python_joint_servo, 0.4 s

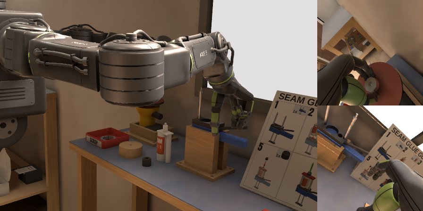R joints 84 86 -81 114 75 -58 26, 458 -388 205, 1 0 -100, 99 12 1, 70, tips 15 4 125, 24 89 125, 6 90 126, -10 40 66, -22 39 60. L joints 87 8 -90 53 59 -113 128, 598 152 164, 0 0 -100, -3 -100 0, 25, tips 15 -27 124, 24 -67 125, 6 -67 125, -10 -40 66, -21 -40 59. Torso joints 429. Base. Camera -193 -981 465, 58 78 -24, 81 -59 4
right.servo_j([1.467, 1.493, -1.413, 1.987, 1.316, -1.019, 0.447])
right.gripper.move(0.070)
right.move_thumb(0.015, 0.004, 0.125)
right.move_index(0.024, 0.089, 0.125)
right.move_middle(0.006, 0.090, 0.126)
right.move_ring(-0.010, 0.040, 0.066)
right.move_little(-0.022, 0.039, 0.060)
left.servo_j([1.517, 0.141, -1.564, 0.934, 1.031, -1.968, 2.238])
left.gripper.move(0.025)
left.move_thumb(0.015, -0.027, 0.124)
left.move_index(0.024, -0.067, 0.125)
left.move_middle(0.006, -0.067, 0.125)
left.move_ring(-0.010, -0.040, 0.066)
left.move_little(-0.021, -0.040, 0.059)
torso.move(0.429)
base.move(0.000, 0.000, 0.000)

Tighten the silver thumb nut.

right.servo_j([1.460, 1.493, -1.419, 1.987, 1.309, -1.009, 0.451])
right.gripper.move(0.071)
right.move_index(0.024, 0.090, 0.125)
right.move_ring(-0.010, 0.041, 0.065)
right.move_little(-0.021, 0.039, 0.060)
left.servo_j([1.542, 0.219, -1.630, 1.098, 1.035, -1.871, 2.136])
left.gripper.move(0.009)
left.move_thumb(0.017, -0.042, 0.120)
left.move_index(0.023, -0.060, 0.123)
left.move_middle(0.006, -0.060, 0.123)
left.move_ring(-0.010, -0.040, 0.061)
left.move_little(-0.020, -0.041, 0.055)
torso.move(0.433)
